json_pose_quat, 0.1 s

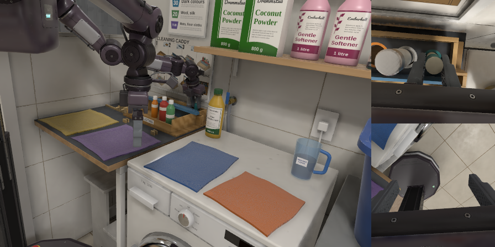R 385 -222 1044, 0 0 -100, 0 -100 0, 110. L 702 382 946, 29 24 -92, 64 -77 0, 23. Base. Camera 367 -879 1321, 21 91 -35, 98 -19 8
{"right": {"position": [0.385, -0.222, 1.044], "rotation": [0.001, -1.000, 0.000, 0.002], "gripper": 0.110}, "left": {"position": [0.702, 0.382, 0.946], "rotation": [0.066, -0.923, -0.333, -0.182], "gripper": 0.023}, "base": [0.000, 0.000, 0.000]}

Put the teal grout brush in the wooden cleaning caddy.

{"right": {"position": [0.384, -0.222, 1.044], "rotation": [0.001, -1.000, 0.000, 0.001]}, "left": {"position": [0.701, 0.381, 0.946], "gripper": 0.033}}
